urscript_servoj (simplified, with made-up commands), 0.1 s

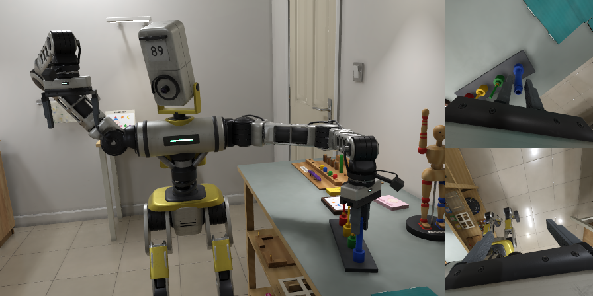R joints 8 139 27 102 -33 105 -151, 282 -289 398, 0 0 -100, 0 -100 0, 110. L joints 88 60 -80 72 -94 97 -138, 499 434 108, 0 0 -100, 51 -86 0, 26. Torso joints 333. Base. Camera 1336 -9 559, -96 11 -24, 13 99 -5
right: servoj([0.1361, 2.4216, 0.4686, 1.7758, -0.5705, 1.8286, -2.6362])
right: rq_move(0)
left: servoj([1.5319, 1.0515, -1.4021, 1.2555, -1.6336, 1.6916, -2.4073])
left: rq_move(195)
set_torso([0.333])
set_base([0.000, 0.000, 0.0000])

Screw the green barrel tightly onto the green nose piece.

left: servoj([1.5413, 1.0505, -1.3994, 1.2540, -1.6328, 1.7034, -2.4077])
